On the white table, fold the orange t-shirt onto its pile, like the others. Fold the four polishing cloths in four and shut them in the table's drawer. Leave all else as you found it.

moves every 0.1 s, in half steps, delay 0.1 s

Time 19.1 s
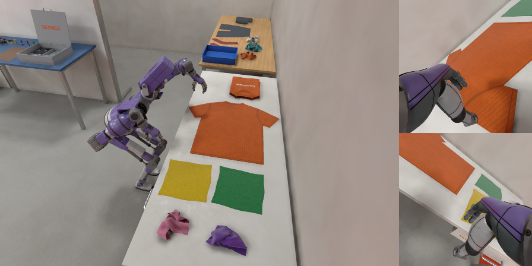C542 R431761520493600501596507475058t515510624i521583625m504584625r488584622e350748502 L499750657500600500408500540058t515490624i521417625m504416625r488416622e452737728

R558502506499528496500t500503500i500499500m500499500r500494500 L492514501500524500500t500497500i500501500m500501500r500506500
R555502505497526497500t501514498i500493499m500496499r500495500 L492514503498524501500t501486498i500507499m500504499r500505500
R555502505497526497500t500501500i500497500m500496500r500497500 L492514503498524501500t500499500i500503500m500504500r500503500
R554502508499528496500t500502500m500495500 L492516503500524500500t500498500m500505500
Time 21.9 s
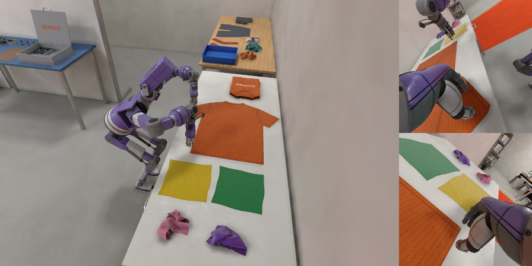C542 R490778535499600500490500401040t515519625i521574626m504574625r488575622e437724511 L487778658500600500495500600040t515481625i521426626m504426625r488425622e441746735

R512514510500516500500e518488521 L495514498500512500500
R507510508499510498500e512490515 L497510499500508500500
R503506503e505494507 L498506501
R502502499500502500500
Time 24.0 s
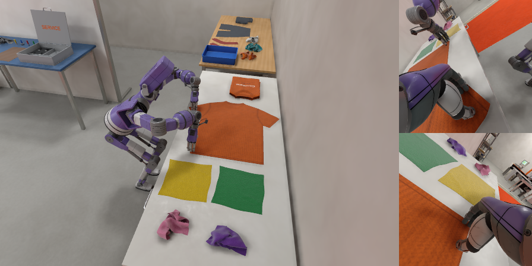C542 R492788534500600501482501402040t515519625i521574626m504574625r488575622e440726513 L488788654500600500502500600040t515481625i521426626m504426625r488425622e445749733

L500500500500500500500
R500500500
hold
R500500500
R500504500 L500504500
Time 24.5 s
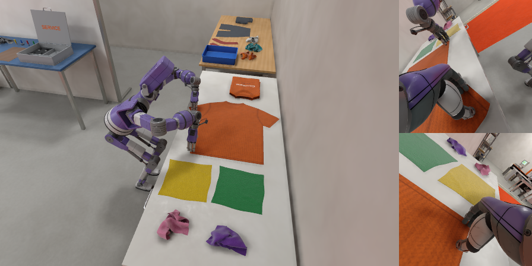C542 R492788534500600501482501402040t515519625i521574626m504574625r488575622e440726513 L488788654500600500502500600040t515481625i521426626m504426625r488425622e445749733

R500506500 L500506500
R500506500 L500506500
R500506500 L500504500
R500506500 L500504500
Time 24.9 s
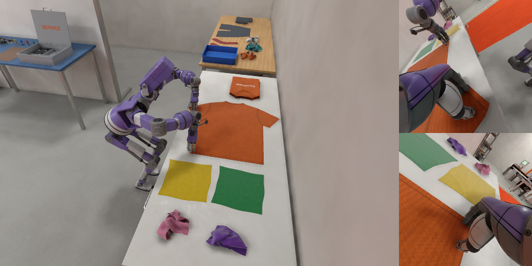C542 R492789534500600501482501402040t515519625i521574626m504574625r488575622e440727513 L488789654500600500502500600040t515481625i521426626m504426625r488425622e445750733

R500506500 L500506500
L500506500
R500506500500500500500
hold
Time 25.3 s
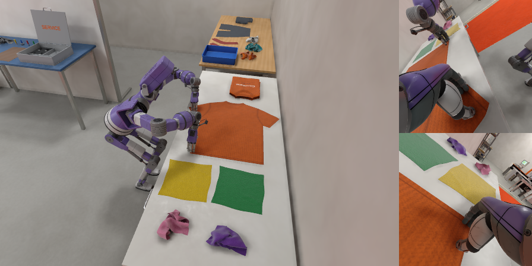C542 R492790534500600500482500402040t515519625i521574626m504574625r488575622e440727513 L488790654500600500502500600040t515481625i521426626m504426625r488425622e445750733

hold
Rt500506500i500494500m500495500r500495500 L500506500t500494500i500506500m500505500r500505500
R501506502 L499506498
R501506504m500495500r500495500 Lr500505500
R502506506t500506500i500494500m500495500r500495500 L501506497t500495500i500506500m500505500r500505500
R502506506t500506500i500494500m500495500r500495500 L500506496t500495500i500506500m500505500r500505500
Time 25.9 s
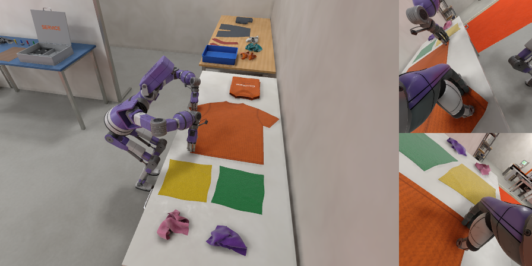C542 R492790535500600500482500402031t515524625i521569626m504569625r488570622e441727513 L488790653500600500502500600031t515476625i521431626m504430625r488430622e445750733

R502506506i500494500m500495500r500495500 Lt500495500i500506500r500505500
R502506506t500506499i500493499m500495500r500495500 L499506496t501494500i500507500m500505500r500505500
R500508506t500506499i500493499m500495500r500495500 Lt501494499i500507499m500505500r500505500
R500506504t500506500i500494500m500495500r500495500 L499504496t501494499i500507499m500505500r500505500
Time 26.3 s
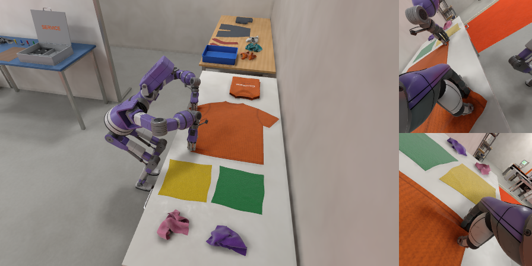C542 R492790536500600500482500402019t515529625i521562625m504563625r488563622e441727514 L488790652500600500502500600019t515471625i521438626m504436625r488436622e446750733

R500506504i500496500m500495500r500495500 Lt500494500i500507500m500505500r500505500
R502506506t500505500i500496500m500495500r500495500 L500506496t500496500m500505500r500505500
R502506506t500506500i500495500m500495500r500494500 Lt500496500i500505500m500505500r500505500
R502506506t500506500i500495500m500495500r500494500 L499506498t500495500i500507499m500505500r500505500
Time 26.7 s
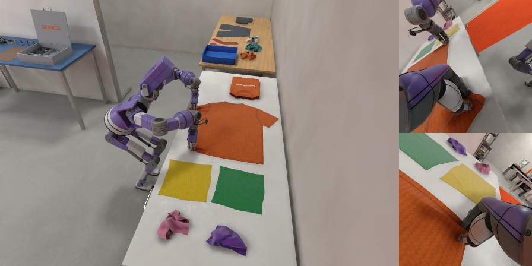C542 R492790537500600501482501402009t515534625i521557625m504557625r488557622e442727515 L488790651500600500502500600008t515466625i521445626m504442625r488442622e446750732

Rt500506500i500494500m500495500r500494500 L499506498t500494500i500506499m500505500r500505500
R500508504t500508499i500493499m500495500r500494500 Lt500494500i500506499m500505500r500506500
Rt500509499i500492499m500494500r500494500 Lt500498499m500506499r500506500
R501506502t500507499i500497499m500494499 L500506500i500505499m500506500r500505500
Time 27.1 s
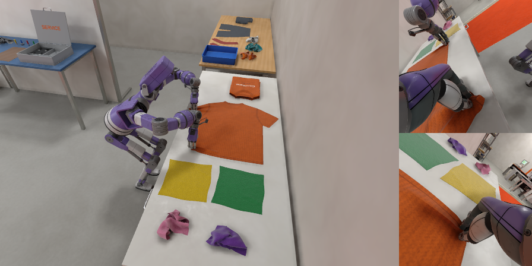C542 R493789538500600500482500402001t515537626i521554627m504552626r487550622e442727515 L488789651500600500502500600003t515465626i521449626m504446626r488449622e446750732

Rt501512496i499492497m500497498 Lm500507499
Rt503528489i498484493m501492495 Lt501494499i500502499m500501499
Rt505540480i497477489m501489493 L501506502t502480494i499509497m501504497
Rt505543478i497476488m501488493 Lt504467487i498516493m501507495
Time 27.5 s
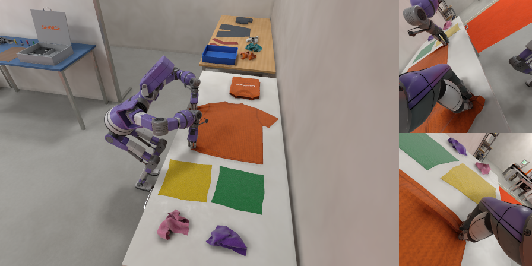C542 R493789538500600501482501402000t515537626i521551626m504551626r488547622e442727515 L488790651500600500502500600002t515466625i522450625m504449626r488452622e446750732

Lt505460480i497522489m501511494
Li497523489
Rm502490495
hold
R500504500 L502500499
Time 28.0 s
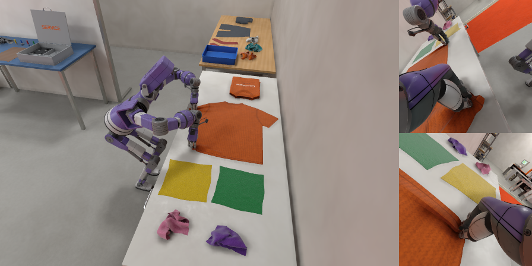C542 R493789538500600501482501402000t515540625i522552626m502549625r488547622e442727515 L488790651500600500502500600000t515464625i521450625m504449625r488452622e446750732

R502500499 L502492499
R502494499 L504478499
R502486499 L506464500
R504480499 L510454498
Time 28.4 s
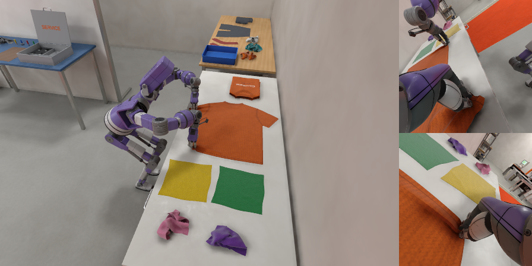C542 R493789538500600501482501402000t515540625i522552626m502548625r488547622e442726515 L488787651500600500502500600000t515464625i521450625m504449625r488452622e448749732

R506478500 L514448497
R508478499 L518446496
R510478498498502501500 L520450497
R510478498 L524452495500498500500
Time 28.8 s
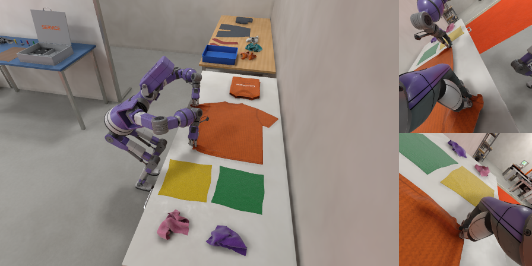C542 R494784537500600500481500402000t515540625i522552626m502548625r488547622e442724516 L492775650500600500502500600000t515464625i521450625m504449625r488452622e452748729

R510480498 L524456495
R514480497 L528456494
R516480496 L534458494e530482476
R518482496 L542460493
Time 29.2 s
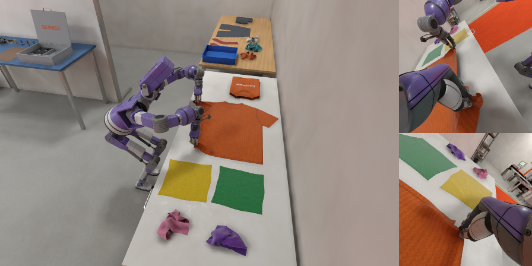C542 R497779537499600500481500402000t515540625i522552626m502548625r488547622e443722518 L497766649500600500501500600000t515464625i521450625m504449625r488452622e458745724

R520484497 L546460492
R520484497499500498500 L545466490
R522486496 L548470491
R521488494 L548474491
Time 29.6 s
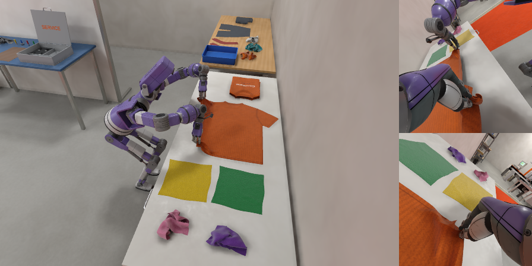C542 R501776536500600500481500402000t515540625i522552626m502548625r488547622e445721520 L507758647499600500501500600000t515464625i521450625m504449625r488453622e466742717

R522492496 L550478490
R522492496 L550482490
R522492496 L550484490
R524494495 L552484490e527478458
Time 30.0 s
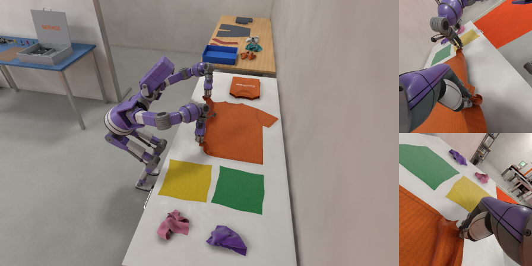C542 R506774535500600500481500402000t515540625i522552626m502548625r488547622e447721523 L518753645499600500501500600000t515464625i521450625m504449625r488453622e472739708

R524496495 L554486491
R523496494 L552490491
R522496496 L548494491
R518498496 L540496492
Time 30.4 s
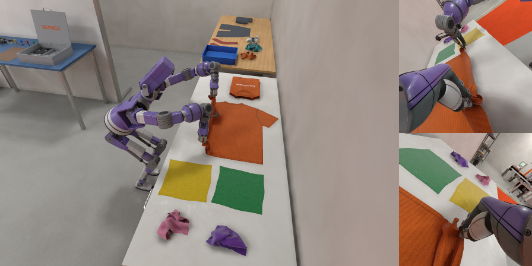C542 R511773534500600500481500402000t515540625i522552626m502548625r488547622e449721526 L529751643499600500501500600000t515464625i521450626m504449625r488453622e478736699

R512500498 L528498494
R508500499 L518500496
hold
hold
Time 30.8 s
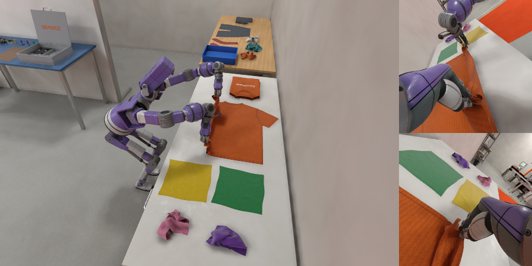C542 R513772534500600500481500402000t515540625i522552626m502548625r488547622e450722527 L534750642500600500501500600000t515464625i521450626m504449625r488453622e479734694

hold
hold
hold
hold
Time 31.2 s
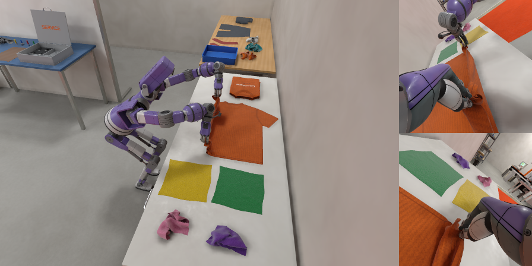C542 R513772534500600500481500402000t515540625i522552626m502548625r488547622e450722527 L534750642500600500501500600000t515464625i521450626m504449625r488453622e479734694

hold
hold
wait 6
B501500500
R496500501 L496498501 B502500500
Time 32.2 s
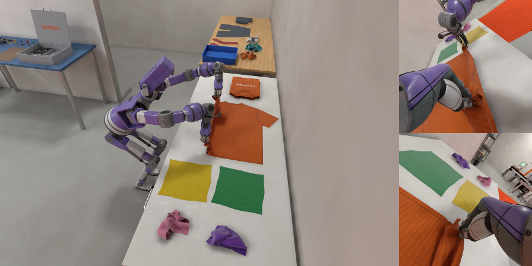C542 R513772534500600500481500402000t515540625i522552626m502548625r488547622e450722527 L534750642500600500501500600000t515464625i521450626m504449625r488453622e479734694

R494500500 L494500502 B503500500
R492500501 L492500503 B504500500
R490500502 L490500502 B505500500
R488500502 L488500502 B506500500
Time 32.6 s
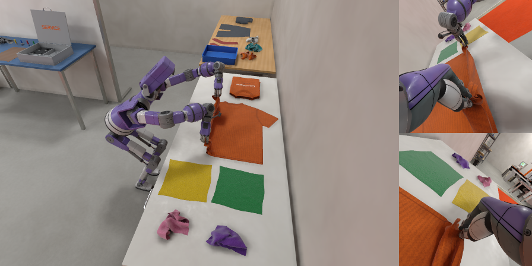C542 R513772534500600500481500402000t515540625i522552626m502548625r488547622e451722525 L534750642500600500501500600000t515464625i521450626m504449625r488453622e480735696

R486500503 L486500503 B507500500
R484500504 L484500504 B509500500
R482500504e491490493 L482500502 B510500500
R481500505 L480500503 B510500500
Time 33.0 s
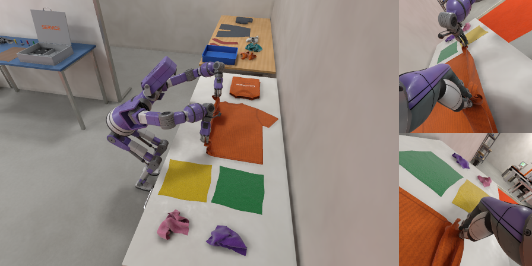C542 R513772534500600500481500402000t515540625i522552626m502548625r488547622e453721523 L534750642500600500501500600000t515464625i521450626m504449625r488453622e482736699

R476500505 L476498505 B511500500
R474500503501500502500 L474500505 B512500500
R476500505 L474500505 B513500500
R472500506 L472500506 B514500500
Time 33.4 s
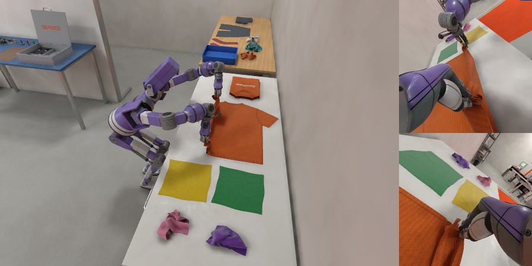C542 R513772534500600500481500402000t515540625i522552626m502548625r488547622e455720519 L534750642500600500501500600000t515464625i521450626m504449625r488453622e485737702

R470500505 L472500506 B515500500
R470500505 L470500507 B516500500
R472502506 L470500507e482498526 B516500500
R469500507 L468500505 B516500500
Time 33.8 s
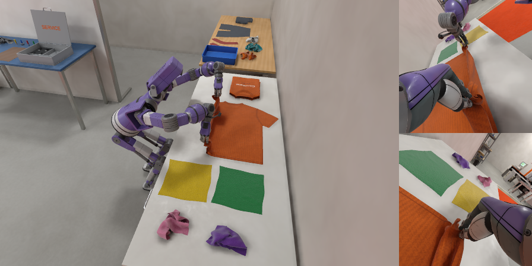C542 R513773534500600500481500402000t515540625i522552626m502548625r488547622e459720515 L534750642500600500501500600000t515464625i521450626m504449625r488453622e488738706

R466498506 L466498506 B516500500
R466500506e483490489 L466500506 B516500500
R469500507e484488491 L467500508 B517500500
R466500506e481488490 L467500508 B518500500
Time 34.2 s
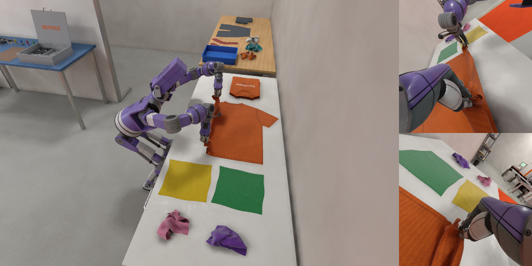C542 R513772534500600500481500402000t515540625i522552626m502548625r488547622e462718511 L534750642500600500501500600000t515464625i521450626m504449625r488453622e491738710

R466502506e483492489 L468500505 B518500500
R464500507e484492491 L466500506 B518500500
R466498506e484492491 L466500506 B517500500
R466500506e483494489 L464500507 B517500500
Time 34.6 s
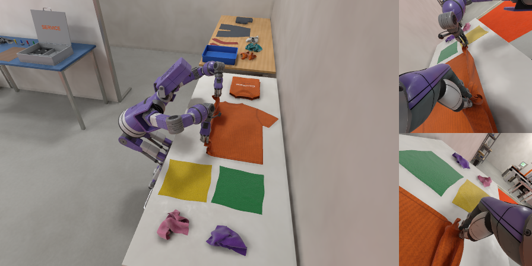C542 R513773534500600500481500402000t515540625i522552626m502548625r488547622e466716507 L534750642500600500501500600000t515464625i521450626m504449625r488453622e495739713

R468500505e486494492 L466500506 B516500500
R468500505e486496492 L469500507 B516500500
R469498507e487494494 L467500508 B516500500
R470500507e487494494 L470500507 B516500500
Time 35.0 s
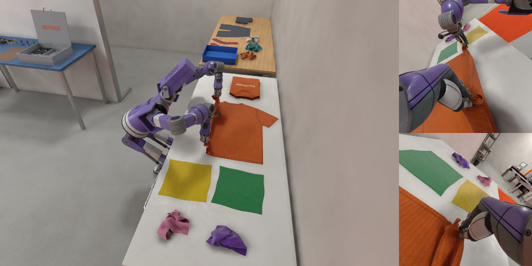C542 R513772534500600500481500402000t515540625i522552626m502548625r488547622e470715504 L534750642500600500501500600000t515464625i521450626m504449625r488453622e498740715

R470500507e487494494 L470500505 B515500500
R470500505e487496494 L470500505 B515500500
R472500506e489496493 L472500506 B514500500
R474500505e490496495 L476500505 B513500500
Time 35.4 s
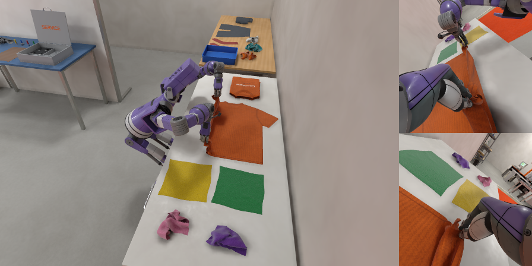C542 R513772534500600500481500402000t515540625i522552626m502548625r488547622e473714502 L534750642500600500501500600000t515464625i521450626m504449625r488453622e500740717

R476500505 L476500505 B512500500
R478500504 L476500505 B512500500
R480498503 L478498504 B511500500
R481500505 L482500504 B510500500
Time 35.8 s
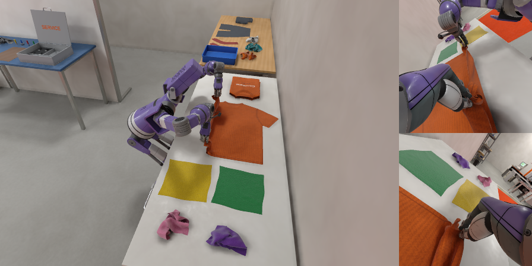C542 R513772534500600500481500402000t515540625i522552626m502548625r488547622e476714500 L534750642500600500501500600000t515464625i521450626m504449625r488453622e502740718

R482500504 L484500504 B508501500
R486500503 L484500504 B507501500
R488500502 L486500503 B506500499
R490500502 L490500502 B505499500
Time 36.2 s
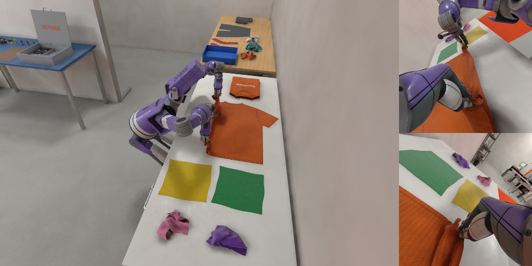C542 R513772534500600500481500402000t515540625i522552626m502548625r488547622e478714499 L534750643500600500501500600000t515464625i521450626m504449625r488453622e503740719

R492500501 L492500501 B504500500
R494500500 B503500500
R496500501 L497500503
hold
